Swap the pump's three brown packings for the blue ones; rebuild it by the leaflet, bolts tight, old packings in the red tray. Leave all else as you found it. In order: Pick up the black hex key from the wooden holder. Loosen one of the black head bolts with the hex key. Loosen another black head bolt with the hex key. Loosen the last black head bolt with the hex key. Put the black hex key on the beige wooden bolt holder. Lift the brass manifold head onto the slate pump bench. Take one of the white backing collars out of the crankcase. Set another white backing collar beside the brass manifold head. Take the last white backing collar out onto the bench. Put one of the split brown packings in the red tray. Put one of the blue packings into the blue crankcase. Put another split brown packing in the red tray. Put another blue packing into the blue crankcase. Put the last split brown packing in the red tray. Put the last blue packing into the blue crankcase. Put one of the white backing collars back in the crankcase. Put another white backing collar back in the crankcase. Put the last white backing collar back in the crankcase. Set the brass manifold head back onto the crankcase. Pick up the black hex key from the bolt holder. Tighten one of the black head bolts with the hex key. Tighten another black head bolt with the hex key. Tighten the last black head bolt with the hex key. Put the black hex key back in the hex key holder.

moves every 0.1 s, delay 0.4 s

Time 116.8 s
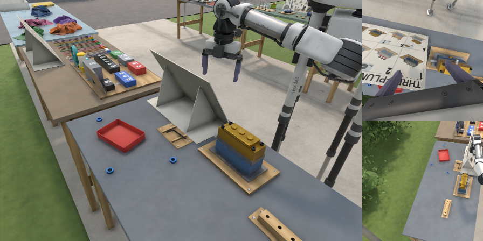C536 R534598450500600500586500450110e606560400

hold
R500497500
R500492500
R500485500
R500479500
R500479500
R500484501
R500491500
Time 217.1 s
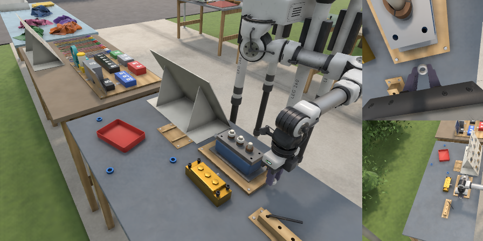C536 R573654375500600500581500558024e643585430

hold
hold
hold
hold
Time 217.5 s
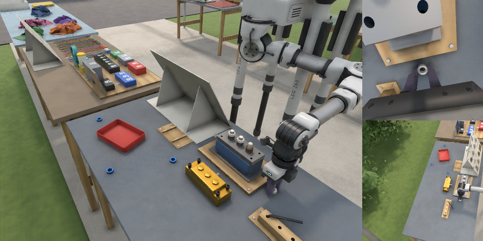C536 R574661374500600500581500558024e643589430

hold
R500492500
R500481500
R498467502
R496458506
R490450513
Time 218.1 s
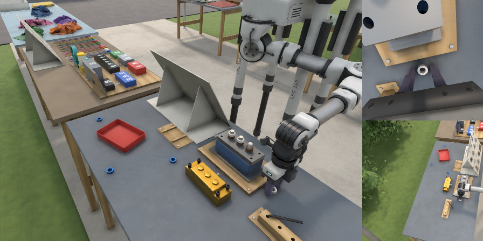C536 R574662374500600500581500558038e643589430

R485449522
R478454532e499480500
R473463539
R468475545
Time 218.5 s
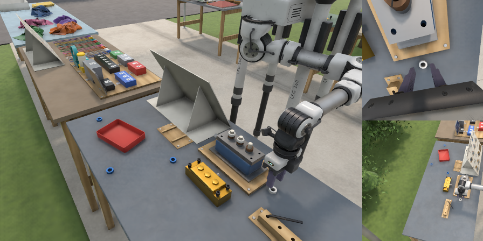C536 R573650375500600500581500558038e644582430

R467485547
R470496543
R475504535
R483512523
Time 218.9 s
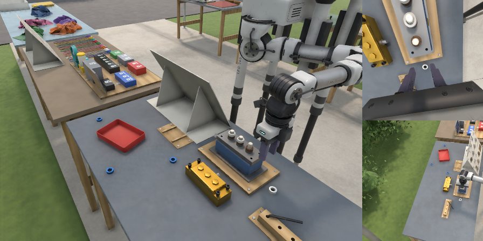C536 R565631387500600500581500558038e644573430

R491515512
R497517505
R499516502500500501480
R500511500
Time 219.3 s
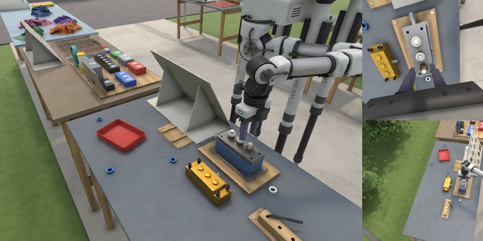C536 R553628404500600500581500558038e640570426

hold
hold
R500500500
hold
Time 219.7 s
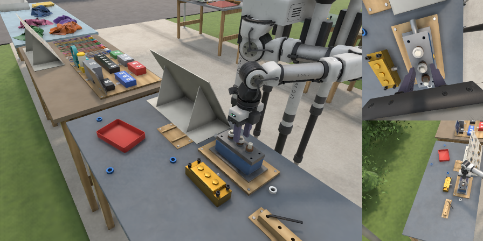C536 R550635407500600500581500559038e639573425

hold
R500500500500500500493
hold
hold
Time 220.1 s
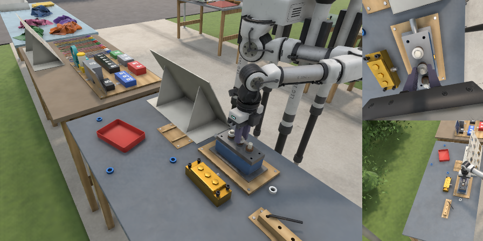C536 R551636407500600500581500559024e639574425

R500491500
R499481500
R496472500
R490468500
R474466500
R460469499
R450482500
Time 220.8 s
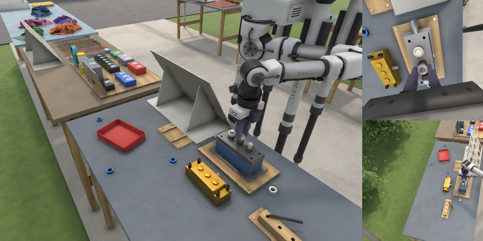C536 R550631407500600500581500559024e639572425

R449497500
R452518500
R458534499
R467550500
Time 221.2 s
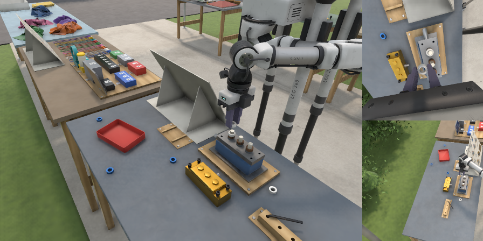C536 R539618407500600500581500559024e630564418

R475559500
R484563500
R490562500e487536492
R496552500
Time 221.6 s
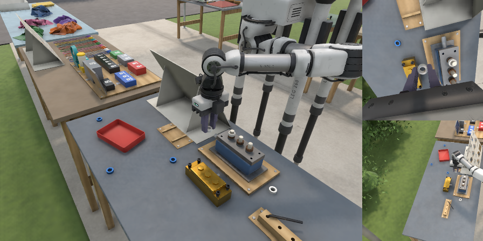C536 R520627406500600500581500559024e612564406

R498540501
R500528500
R500517500500500500514
R501508500
